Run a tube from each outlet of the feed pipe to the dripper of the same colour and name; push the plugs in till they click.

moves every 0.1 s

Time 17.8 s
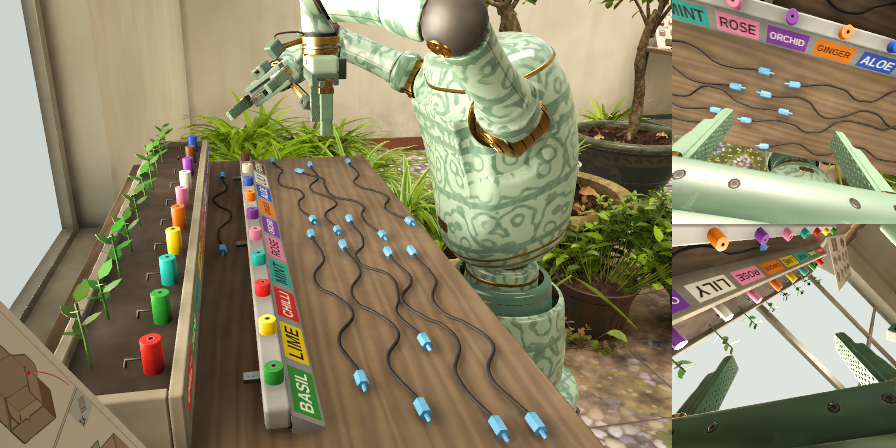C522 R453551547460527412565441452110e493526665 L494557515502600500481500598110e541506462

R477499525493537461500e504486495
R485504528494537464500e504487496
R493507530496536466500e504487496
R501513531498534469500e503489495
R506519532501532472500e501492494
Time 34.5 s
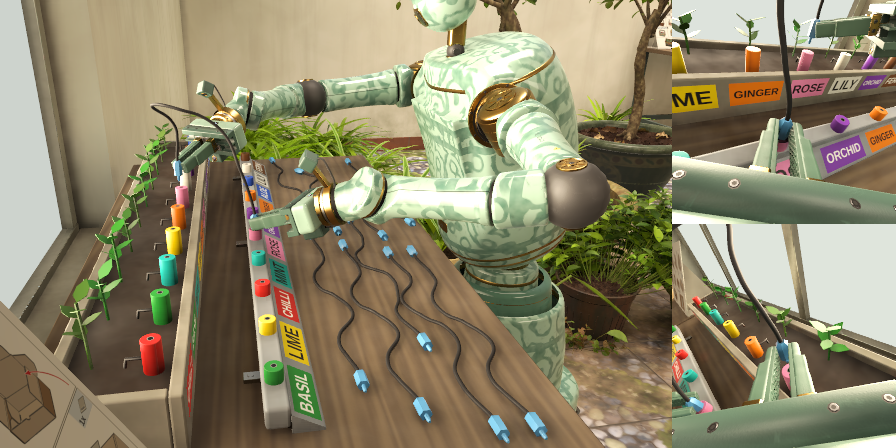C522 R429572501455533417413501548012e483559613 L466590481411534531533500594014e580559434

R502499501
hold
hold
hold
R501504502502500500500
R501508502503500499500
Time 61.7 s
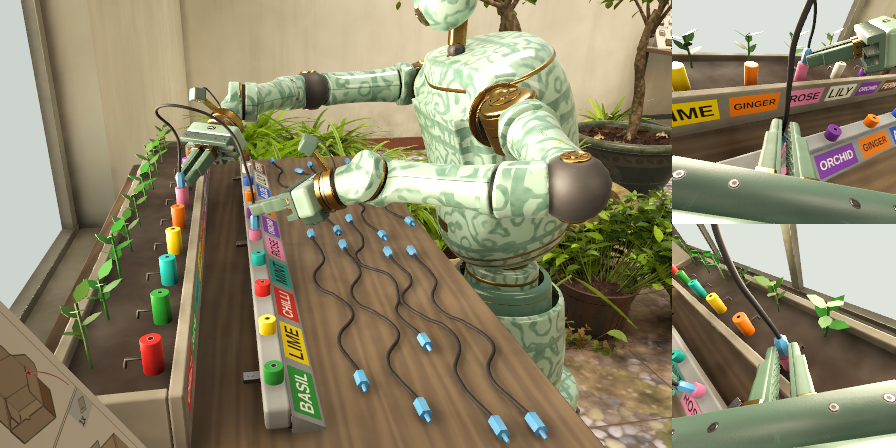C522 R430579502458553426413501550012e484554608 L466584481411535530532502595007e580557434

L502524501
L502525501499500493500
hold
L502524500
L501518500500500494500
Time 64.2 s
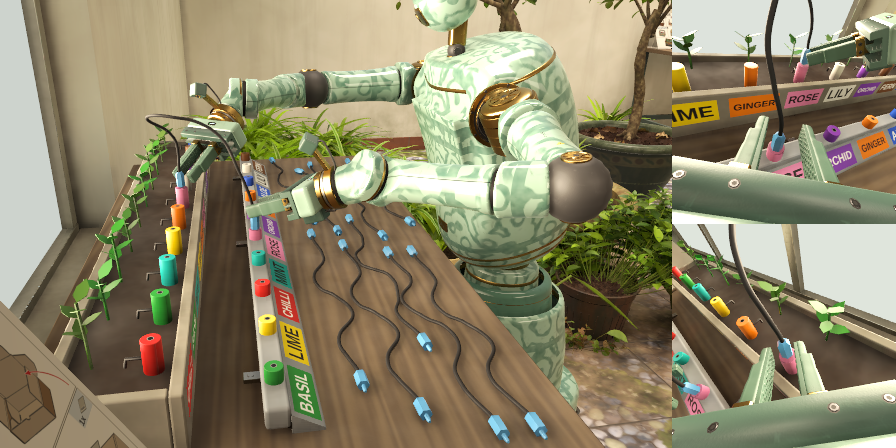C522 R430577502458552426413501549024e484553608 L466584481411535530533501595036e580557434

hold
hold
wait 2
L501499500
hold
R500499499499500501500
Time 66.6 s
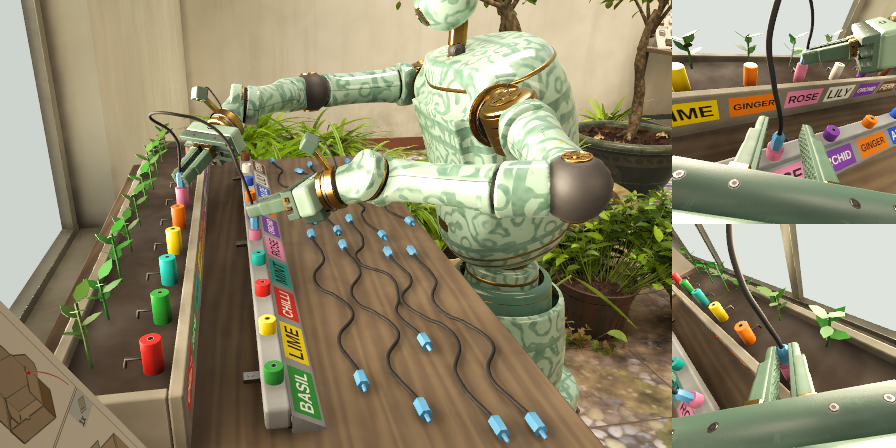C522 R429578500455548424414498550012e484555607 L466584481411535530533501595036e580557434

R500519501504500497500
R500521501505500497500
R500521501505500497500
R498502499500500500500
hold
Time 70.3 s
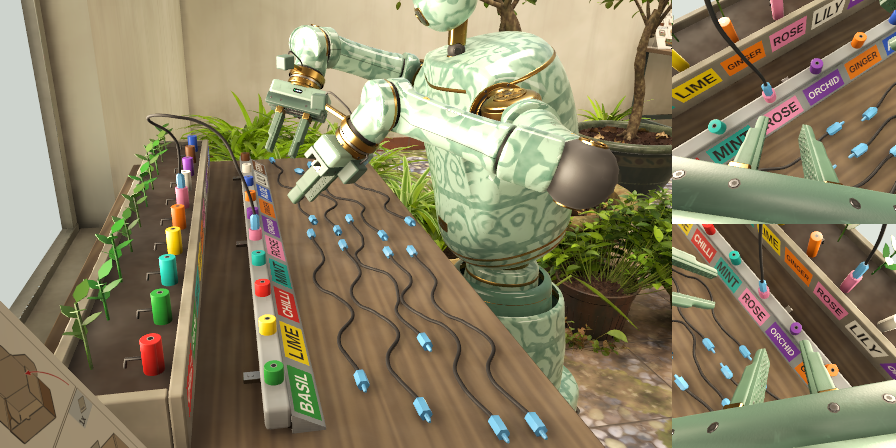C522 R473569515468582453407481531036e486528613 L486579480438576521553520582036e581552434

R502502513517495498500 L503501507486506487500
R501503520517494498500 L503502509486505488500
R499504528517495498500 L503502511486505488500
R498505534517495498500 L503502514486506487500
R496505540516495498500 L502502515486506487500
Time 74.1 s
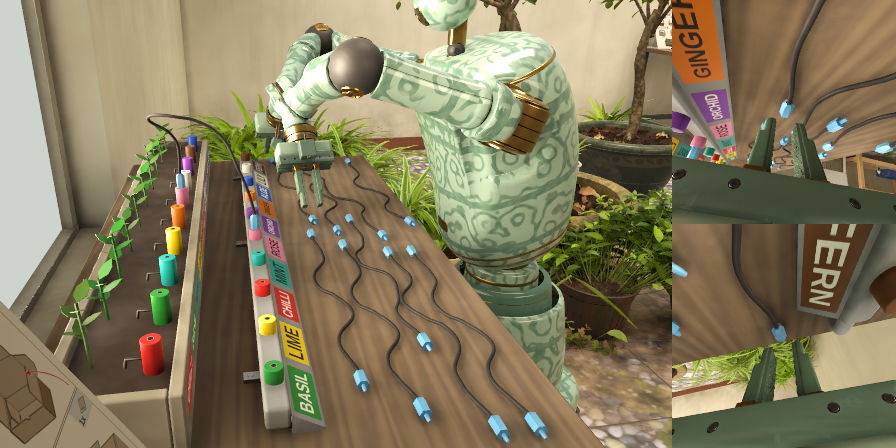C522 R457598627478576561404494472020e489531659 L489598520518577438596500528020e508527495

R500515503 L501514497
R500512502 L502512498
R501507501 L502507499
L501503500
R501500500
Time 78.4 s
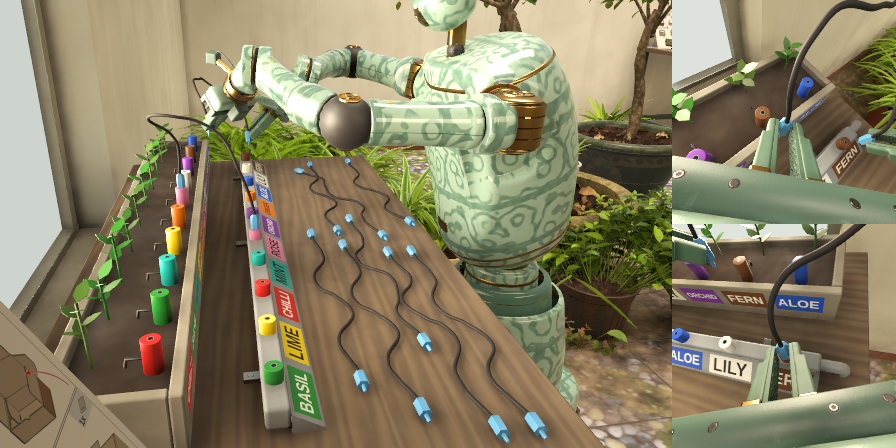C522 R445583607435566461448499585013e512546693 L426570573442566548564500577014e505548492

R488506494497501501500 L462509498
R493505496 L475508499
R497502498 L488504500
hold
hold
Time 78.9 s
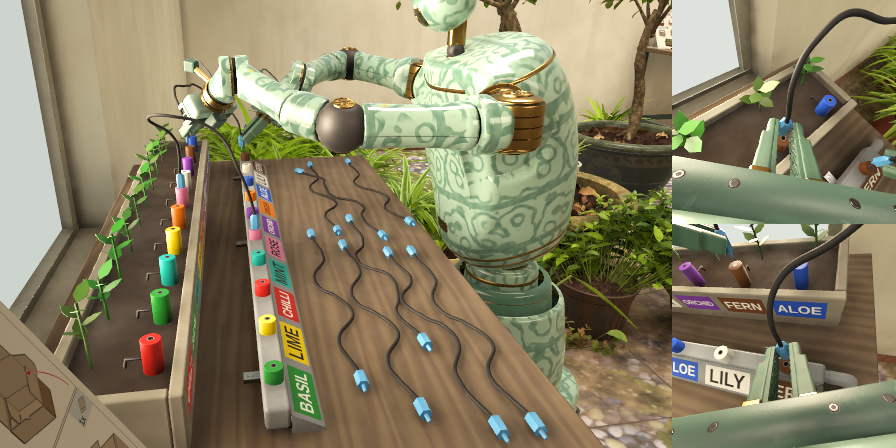C522 R442585605435565460448500586013e510548691 L417573573440564548563500578014e503552500

hold
hold
hold
R503500500 L502500501
R506501500499501501500 L504501502501500500500
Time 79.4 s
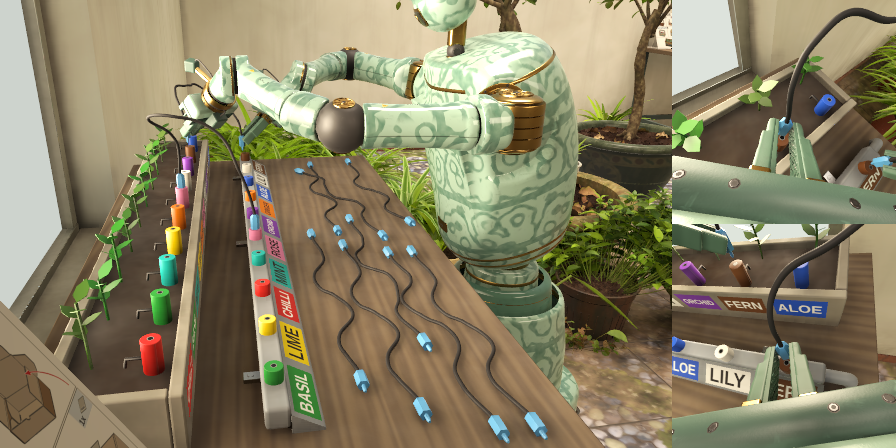C522 R442585605435564460448500586013e510548692 L417573573440564548563500578014e503552500

R505502500 L504502501
R503502500 L502503501
R502503500 L501504501
R501504501 L501504500
R501505501500500499500 L501505499
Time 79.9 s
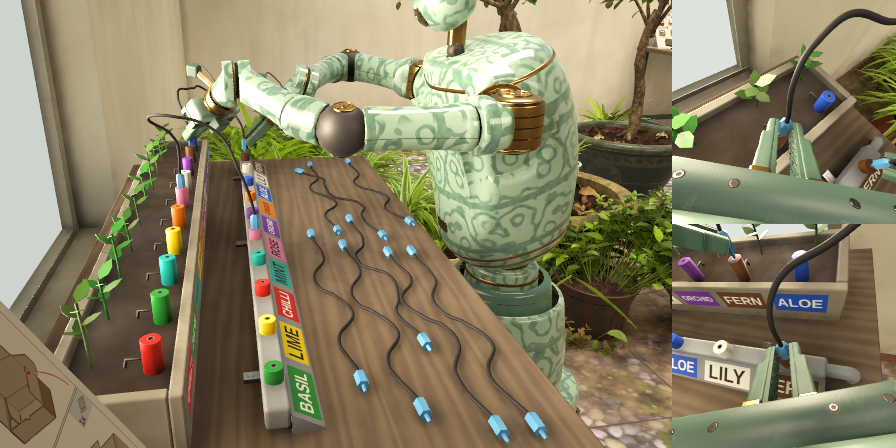C522 R443587605434564460449501586013e510549692 L418576573440564548563500578014e503553499

R501507500 L500507500
R501510500501500499500 L500510500499500499500
R501512500501500498500 L500513500
R500514500501500496500 L500515500498500497500
R500517500502500495500 L500518500
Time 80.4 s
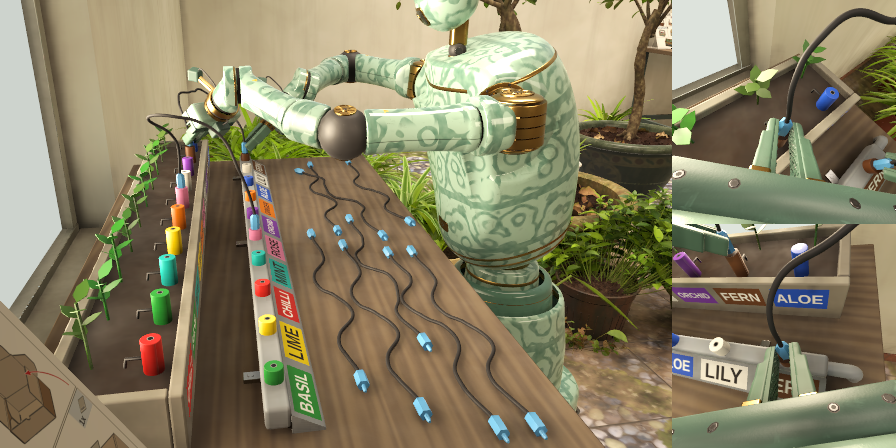C522 R443590605434564460449501586013e510550692 L418578573440564548562500578014e503555499

R500517500502500495500 L500519500497500496500
R500517500502500495500 L499519500
L499519500496501495500
L499518500497501495500
R500511500501499496500 L500512501498500497500
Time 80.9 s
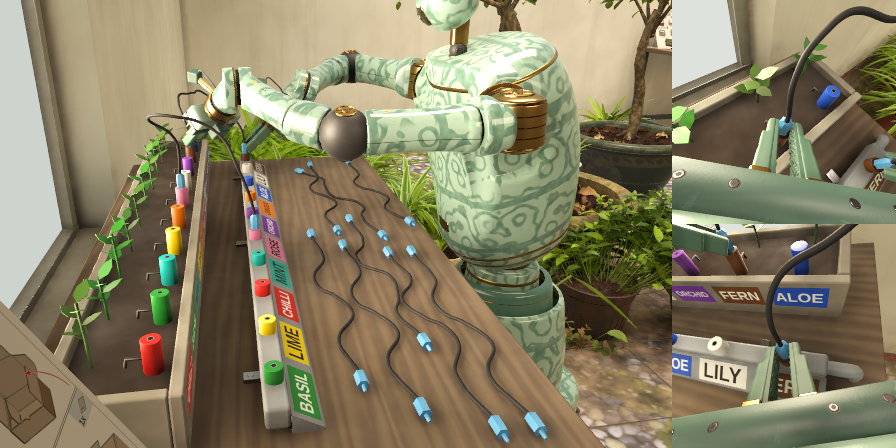C522 R444590605434564461449500586013e510550692 L418579573440564548563500578014e503555499

R500505500500499498500 L500505501499500499500
R500501500500500499500 L500500501499501499500
R500497500500500500500 L500496501500501500500
R500496500 L501495501
hold
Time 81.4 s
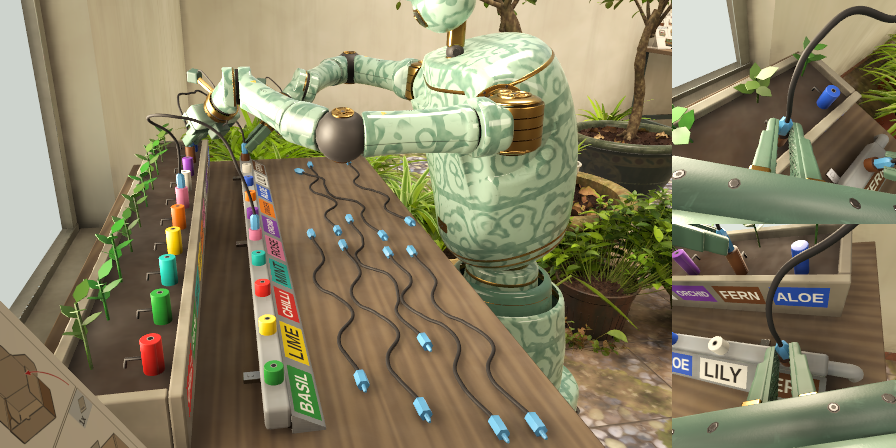C522 R444590605435565460449501586013e510550692 L418579573441564548563500578014e503555498

hold
R501496500499500502523 L501495501501500501523
hold
hold
hold
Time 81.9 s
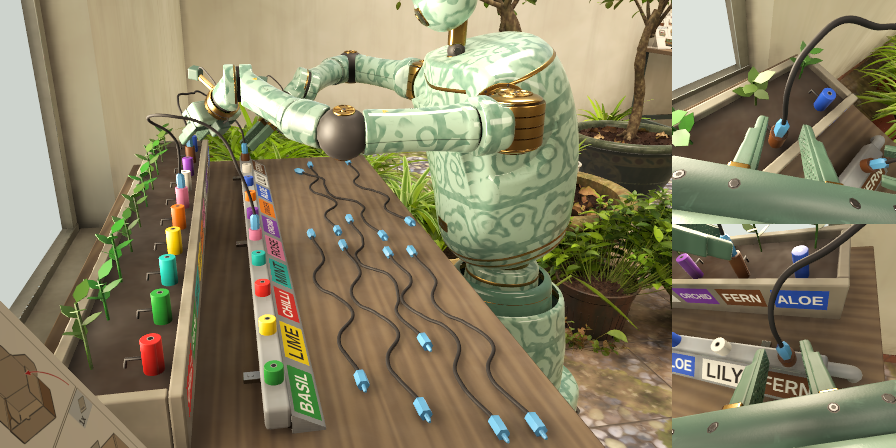C522 R444589605434563460449501586036e511550692 L418577574440564549563500578037e503555499

hold
hold
hold
R503494502 L511492500
R507487503501499500500 L523485500499500500500
R512482504503498500500 L536480501498501499500e504483480
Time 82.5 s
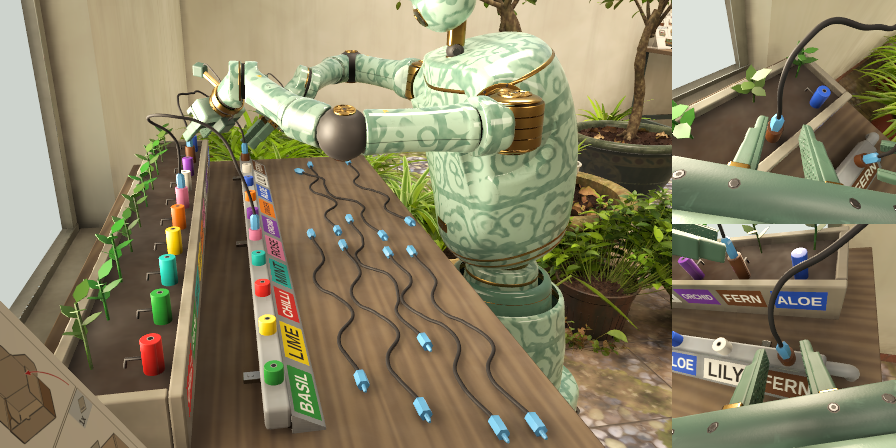C522 R444588606434563460449501586036e512549693 L421575573440564549563500578037e504553495

R516482506505497499500 L546481502496501498500
R519486507506495498500 L552487503495502496500
R521489506508494498500 L554493503493503495500
R520493506511492498500e506489503 L551497503491503494500
R519495505514490497500 L546500503489504493500
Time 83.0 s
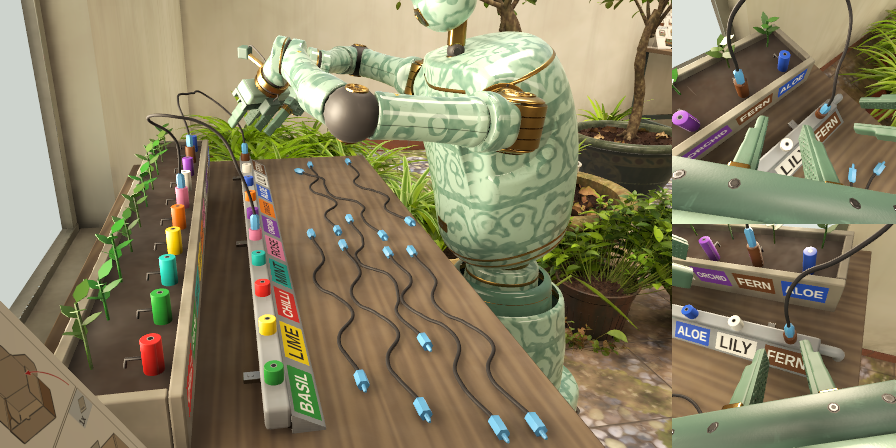C522 R453580609439569462441492581036e516545696 L446568575445571544565504576037e507542487

R516497504515489497500 L536501503488505492500
R512498502515488497500 L526500503488505491500
R509499501515489497500 L518500503487504491500
R507499500515489497500 L513500503487504492500
R506500500515489497500 L509500501488504492500
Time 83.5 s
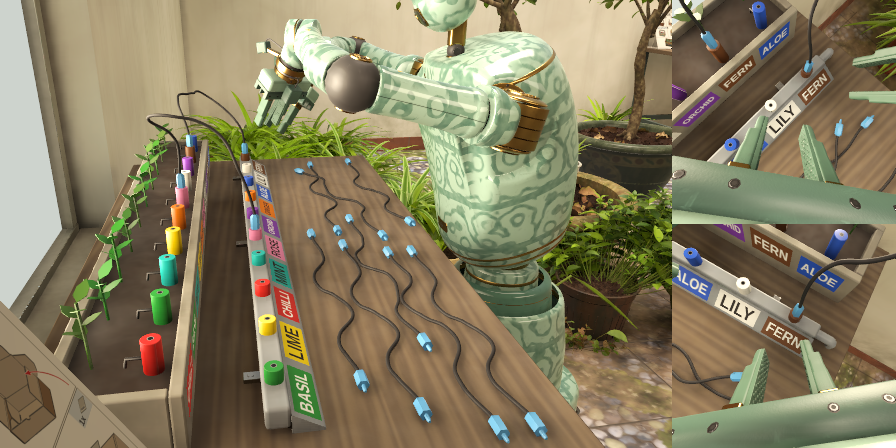C522 R461579610451583472424475560036e513540693 L461568577461587529573510568037e507532494

R506500499515489497500 L507501499488504492500
R505501498515489497500 L508502495488505493500
R505501498515489497500 L510502490488505493500
R504500497515489497500 L512502485488504493500
R504500496515489497500 L514503481488504493500
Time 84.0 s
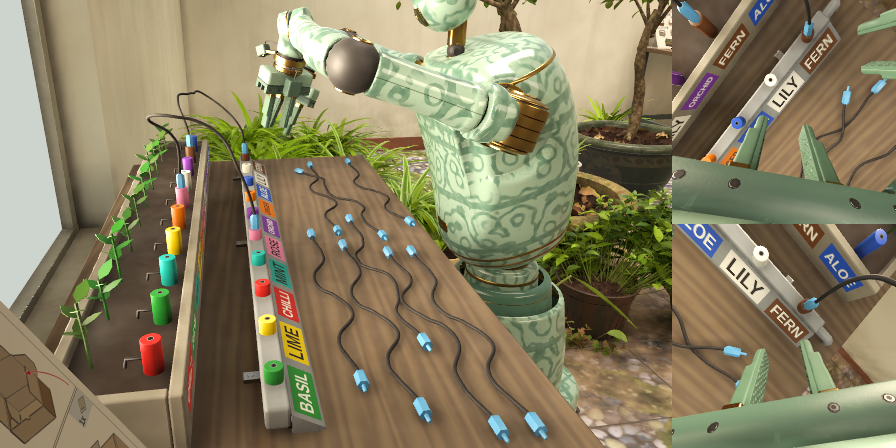C522 R463579610459590486413466537036e506534685 L465569574474596514579513560037e508526501

R504500496515489497500 L517504477488504492500
R504501496515489497500 L518504474488504492500
R503501495515489497500 L519504471488504493500
R503500495515489497500 L521505468488504493500
R503500495515489497500 L522505465487504492500
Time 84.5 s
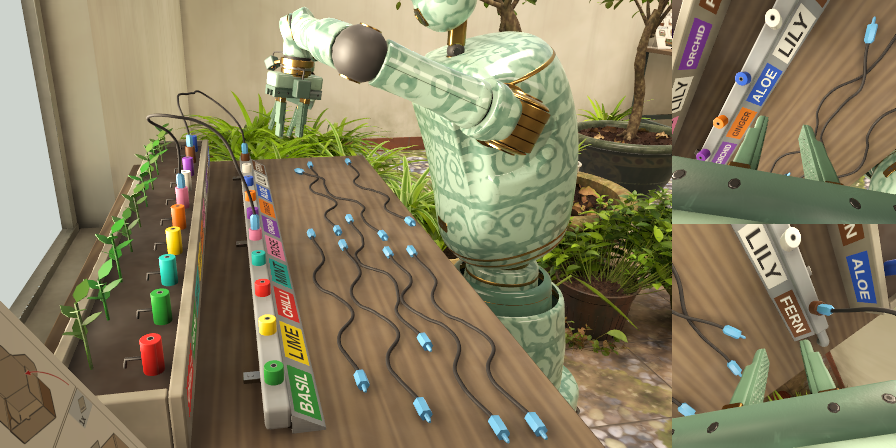C522 R465580607466594506406465505036e499527674 L476572559489599492586513549037e510520497

R503501495515489497500 L523506463487504492500
R503501495515489497500 L524506461488504492500
R503501494515488497500 L525506459488504492500
R503500494514489497500 L525506458488504493500
R503501494515489497500 L526507457487504493500
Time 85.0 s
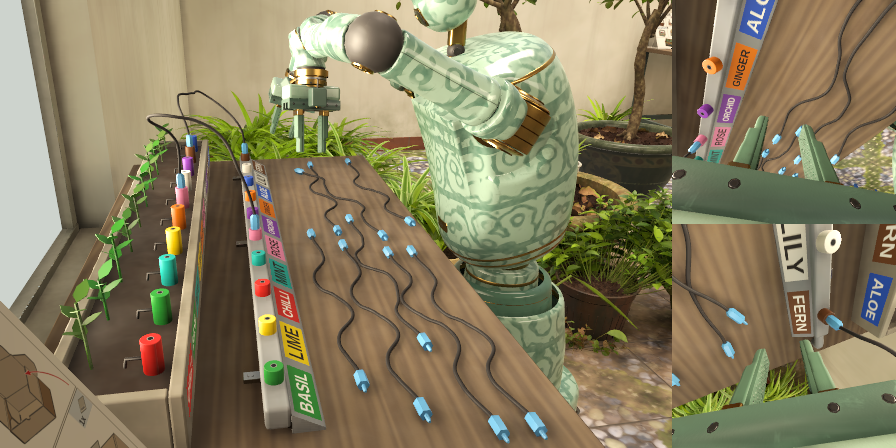C522 R466580604467592523406472478036e494521661 L488575540501596473591511540037e516515488

R503502494515489497500 L527508456487504492500
R503502494515489498500 L527509455487504492500
R503503495515489498500 L527510456488504492500e510499481
R503505495515489497500 L527511456488504492500e510500481
R502508495514489497500 L526514457488504493500e508503483
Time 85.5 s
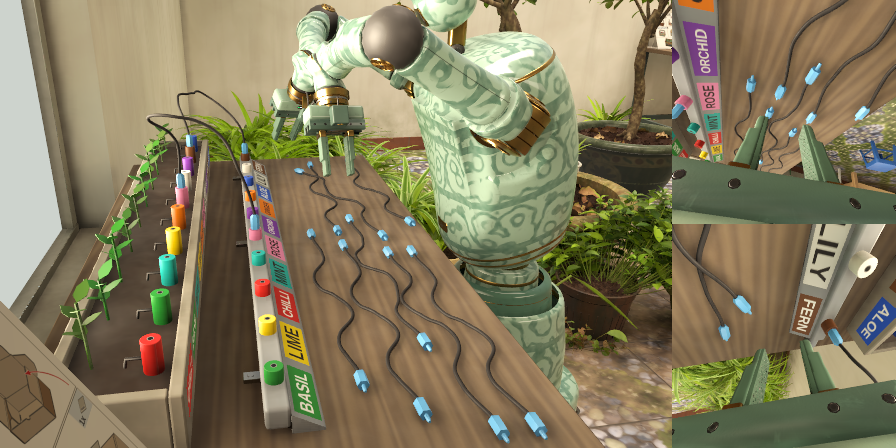C522 R467582601465583543413489451036e490517647 L503580514512586450595505530037e522513477

R503510495513489497500 L524516460488504493500e506505484
R503513496510492498500 L519518470491502495500
R501515498506495499500 L512517481494501497500
R501509500503498499500 L506511491497501498500
R501503501
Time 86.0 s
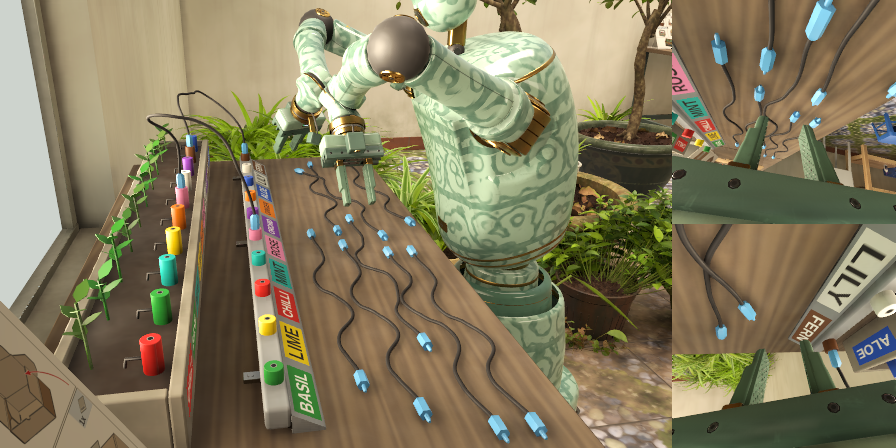C522 R468588600461577551420500440036e488520638 L512589501516577438597500525037e523517472

hold
hold
B499500500
B491500500
B479499500
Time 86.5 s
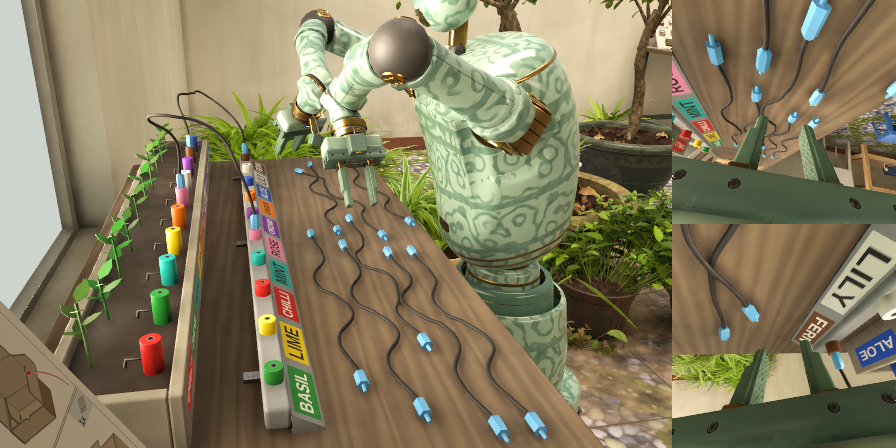C522 R470589600462577552420501440036e489520639 L514589501516577438597500525037e524517472

R503497500 B471499500
B475499500
L501500500 B488500500
hold
hold
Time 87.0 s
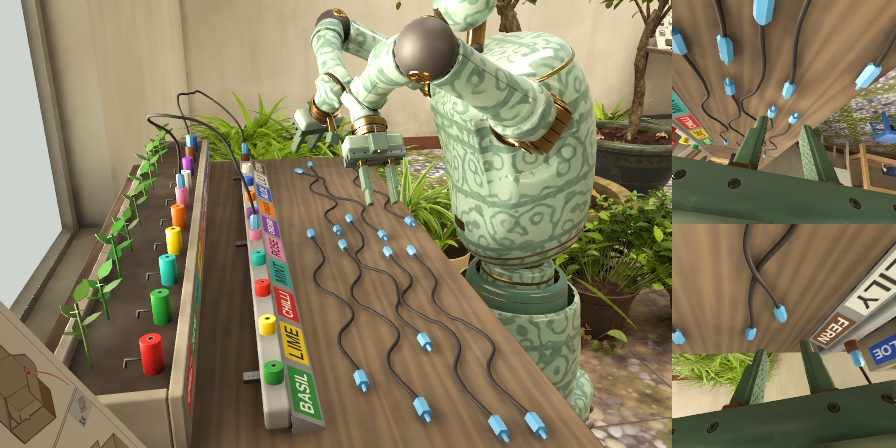C522 R478589601462577551420501440036e498520640 L522589503516577438597500525037e534517474

hold
hold
hold
hold
hold
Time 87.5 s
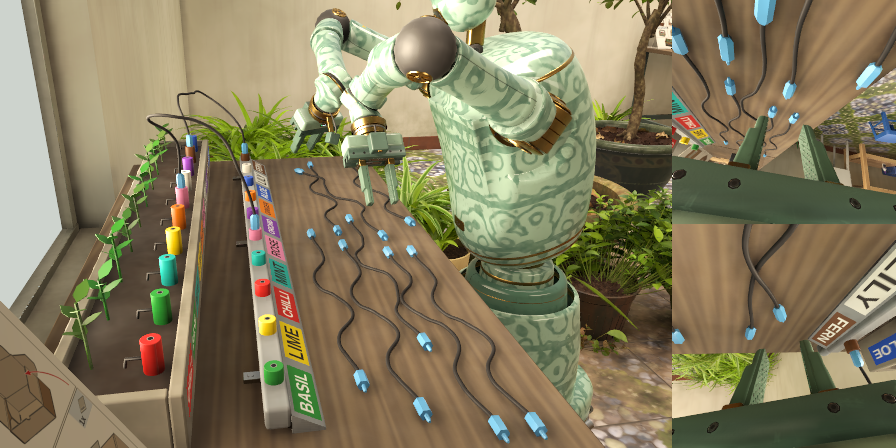C522 R478588602462577551420501440036e498520640 L522589503516577438597500525037e533517474

R501500500500500500487 L501500500500500500487
R500507500 L501507499
R499515500500499500500 L501515499
R498520501 L500520498
R498521502500499501500 L501521497
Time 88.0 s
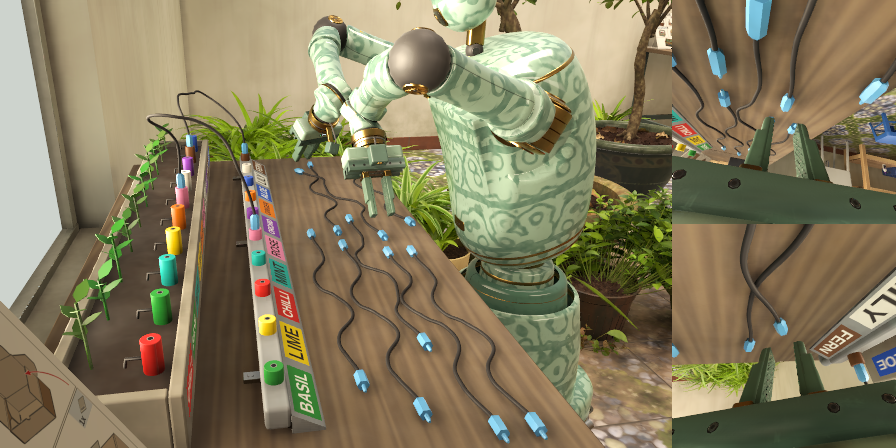C522 R477595602461577551421501439023e496524640 L522596502516576438597500525024e531521474

R498519502 L501520497
R499517502 L501517497
R499514502 L501513498
R500509502 L501509499
R501504501 L501504499
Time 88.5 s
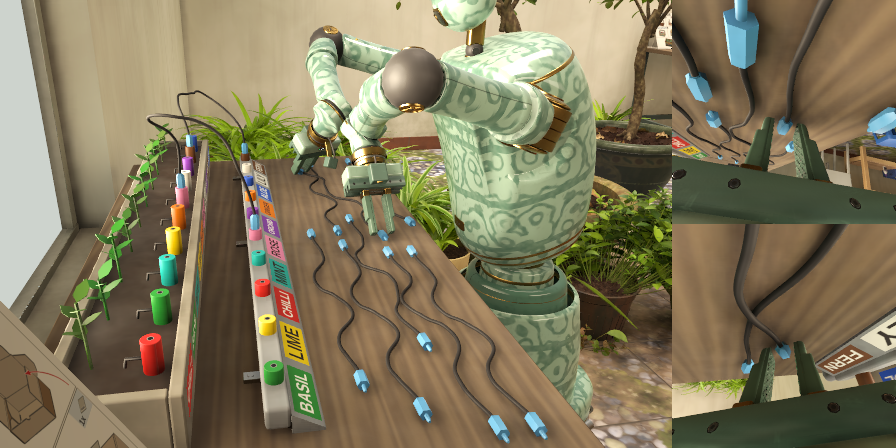C522 R477603603461576551421500439023e494530640 L523603501516576438597500525024e529528472

L501501500
hold
hold
R500499500500499500477 L500500500500500500477
hold
L501499500
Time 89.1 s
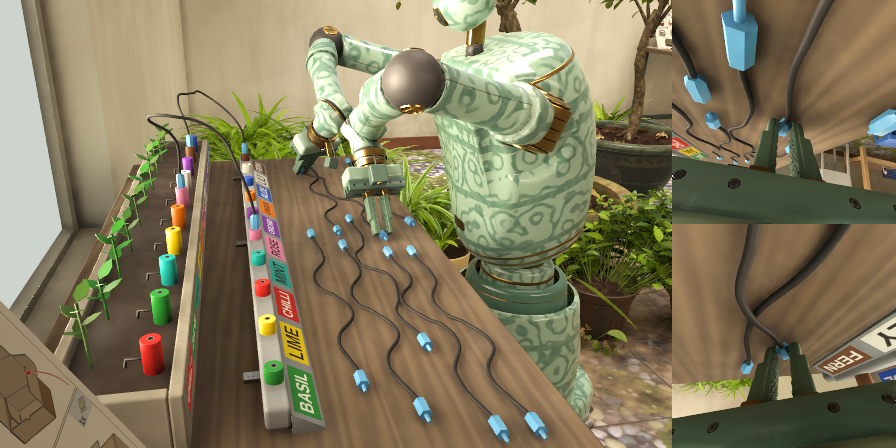C522 R477603603460576551422500438014e494531640 L523603501516577438597500525014e529528472

hold
hold
hold
R500487499495504501500 L499487500503498503500e508495491
R500475498490508502500 L498475500507496506500
R500468495487510503500 L497469500510494509500
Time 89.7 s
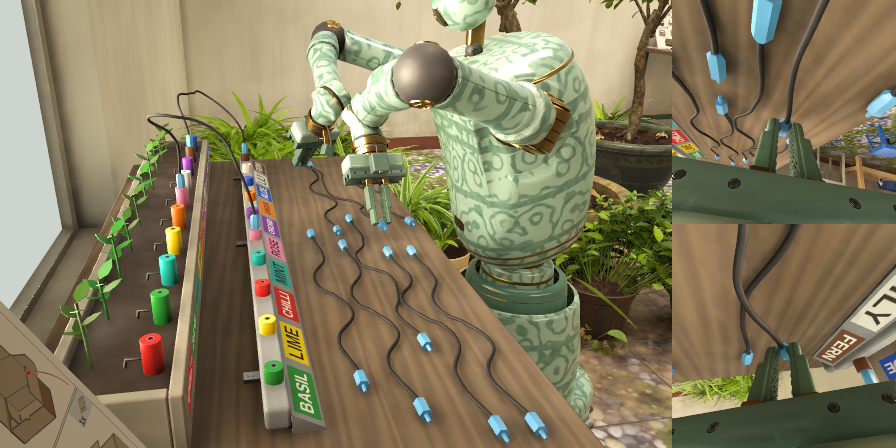C522 R476596602462580546417493444013e496527643 L522597501514582444596504529014e533526469

R499469492486511503500e508486516 L494471501510493509500
R498472490485512503500 L490474501510493509500
R497476489485512503500 L489478502510493510500
R497478486485512503500 L488482502511493510500
R497480485485511503500 L486484501511493509500
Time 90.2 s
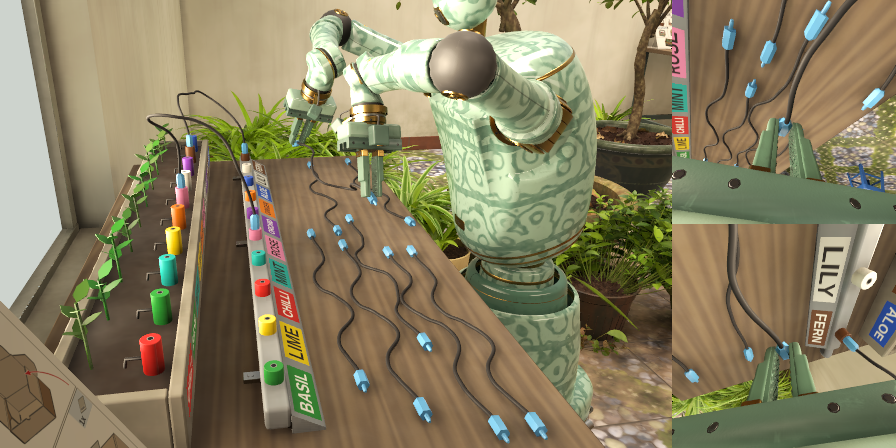C522 R475583596466589530408476469013e499521650 L516584502504593462589514543014e544521459

R497483483484511503500 L484487501511494509500
R497485483484512503500 L483489502511494510500
R496487482485512503500 L483492503511493510500
R496488480485511503500 L482493503511493510500
R496490479485511503500 L481495503511493510500
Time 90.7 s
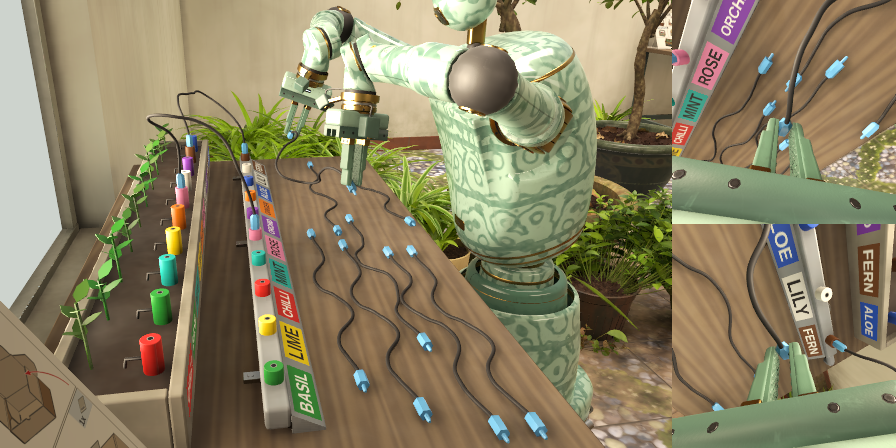C522 R473575586466593511406466497013e500519651 L506580502490598481579519558014e551525452

R496492479484512503500 L481497502511493510500
R497493479484512503500e499502500 L480498502510494510500e505518490
R497493479485511503500e498504500 L480498503510494510500
R496493480485511503500 L480499503511493510500
R495494481485511503500 L481499502511493510500
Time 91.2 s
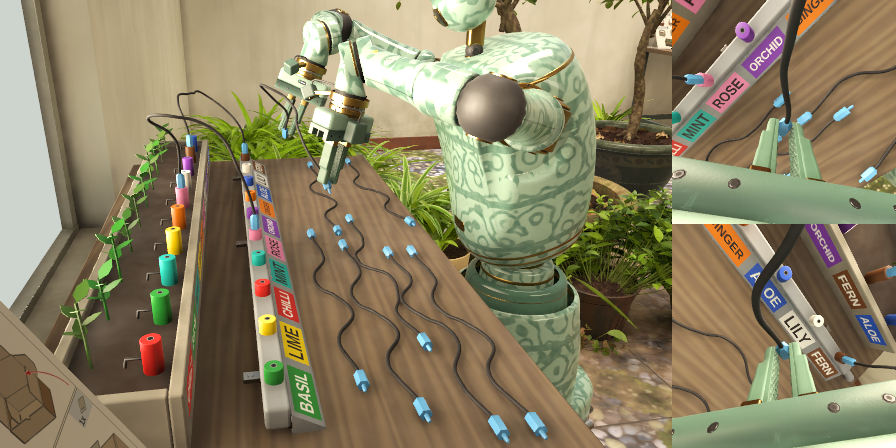C522 R470572574461592492411465528013e500520650 L495579504474596498567520571014e553534448

R496493481485511503500 L482498502511494511500
R496494481485512503500 L482498502511494511500
R496494482484512503500 L482499502511493510500
R496495484484511503500 L483500502511493510500
R496495486485511504500 L484499501511493510500
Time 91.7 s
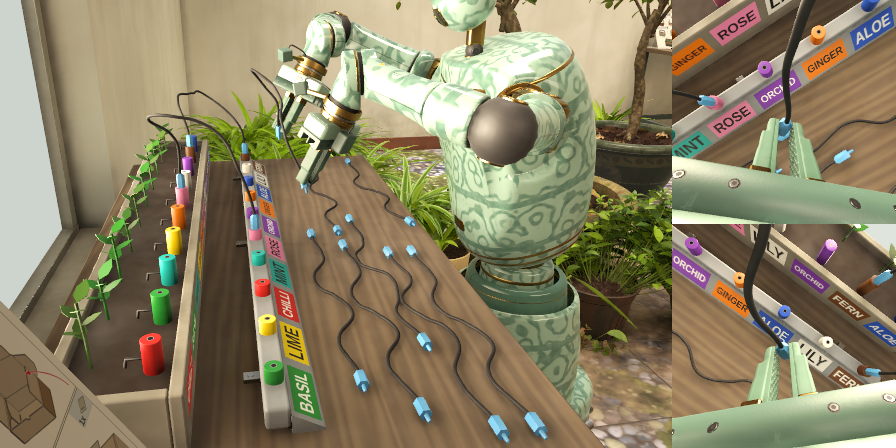C522 R468569565453585476422472556013e499522650 L485579504455589512554516583014e557541444

R495496487485512503500 L486498501511494510500
R494497490485512503500 L488499500511494510500
R492497494485511503500 L489499499511494510500
R485498496485511503500 L488500499511493510500
R475499496485511503500 L487501499511493510500
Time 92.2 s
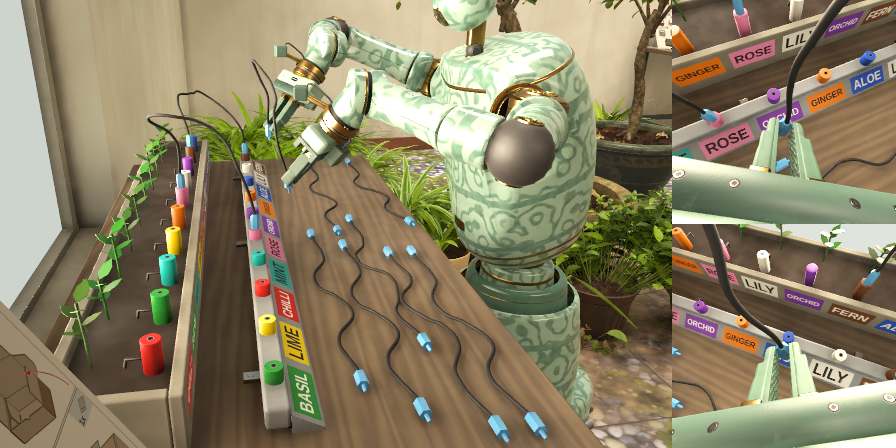C522 R462568560442574465438488577013e498525651 L478579504438575522540507591014e562547441

R461499493487510503500 L483503499509494508500
R450499489489508503500 L479504500507496507500
R445501487492506502500 L478505501505497505500
R445502488494504502500 L479506502504497504500
R448504488496503502500 L481507503503498503500e489503505
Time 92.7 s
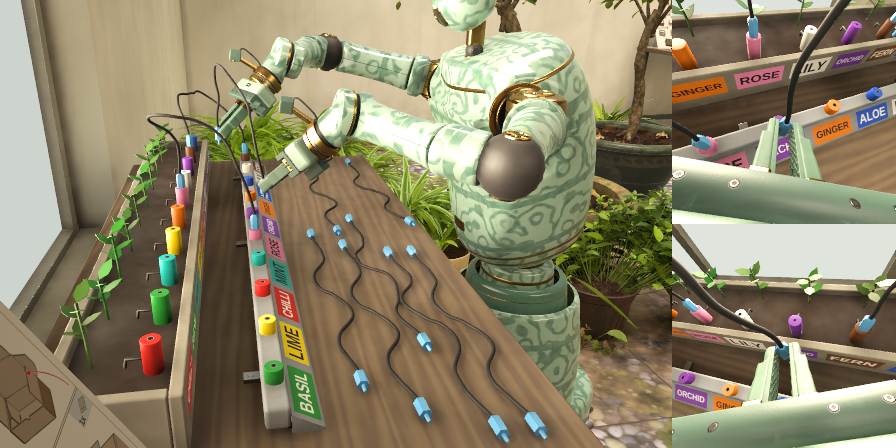C522 R435569554436566461448499585013e494535645 L467582504429566525533501594014e560552442

R453507489497502502500 L483508503502499502500
R463508491 L487506503
R474507494 L492505503
R487504497
L500500500
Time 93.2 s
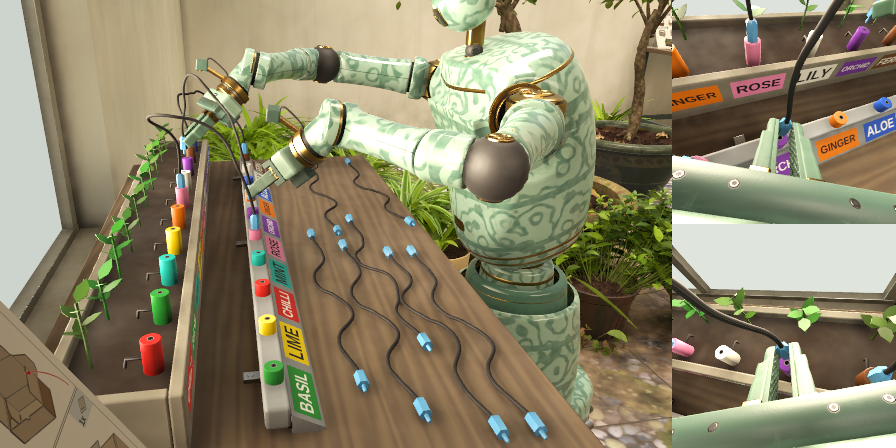C522 R420573550434565461449500586013e491542635 L461585505428565525533500594014e556553444

hold
hold
hold
hold
R503500500501500497500 L502500500
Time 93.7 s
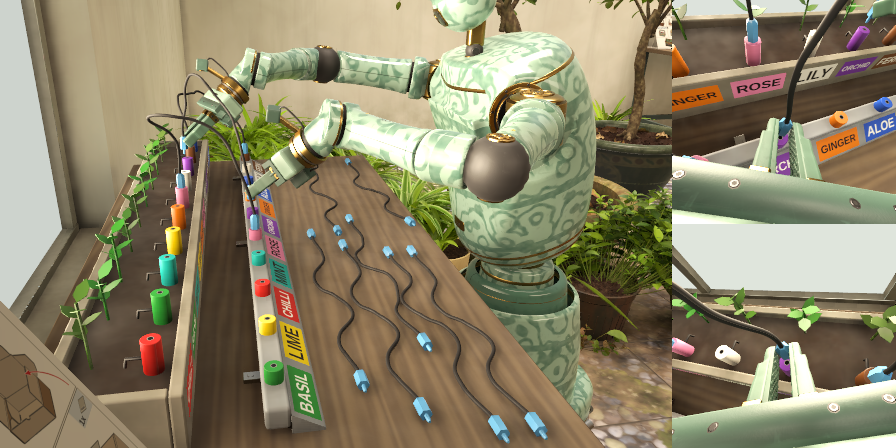C522 R420573550435565461449500586013e491542635 L462585505428565525533500594014e556554444

R504501500501500495500 L502501500501500501500
R503501500501500497500 L502502500
R503502500501500499500 L502503500
R502503500 L501503501
R501504500 L501504500
